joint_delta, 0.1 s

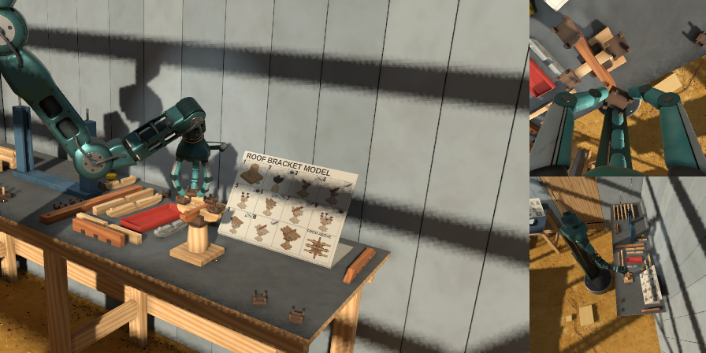R joints -9 26 97 37 -100 128, 513 137 232, 0 0 -100, -26 -97 0, 36, tips 0 -25 152, 23 13 152, -23 13 153. Torso joints 752. Base. Camera 380 -1234 696, 23 93 -29, 97 -22 7

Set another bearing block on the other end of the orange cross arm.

R500499503500498501485t500501500i493494497m508496497 B500500501
